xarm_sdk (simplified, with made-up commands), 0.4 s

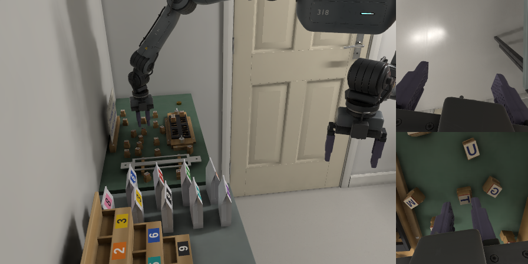R 117 -756 56, 0 0 -100, 53 -85 0, 28. L 565 30 291, 0 0 -100, 0 -100 0, 94. Base. Camera 1365 -96 773, -83 -27 -48, -30 95 -2
right.set_servo_cartesian([116.5, -756.3, 56.1, -179.8, -0.1, 32.1])
right.set_gripper_position(252)
left.set_servo_cartesian([565.1, 29.6, 291.3, -180.0, 0.0, 0.0])
left.set_gripper_position(850)
base.move(0.0, 0.0, 0.0)

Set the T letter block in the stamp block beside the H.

right.set_servo_cartesian([118.4, -760.9, 45.5, -180.0, 0.0, 32.1])
left.set_servo_cartesian([565.0, 29.2, 291.2, -180.0, 0.0, 0.0])
